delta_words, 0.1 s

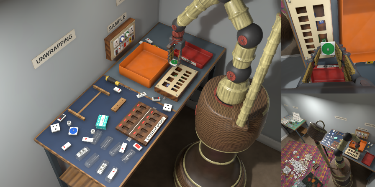R 217 1338 1467, 0 100 1, -79 -1 62, 47. Base. Camera 1474, 0 75 66, 100 0 0

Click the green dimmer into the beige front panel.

R right 5 down 33 near 31 ccw 3 close 9 B500500500
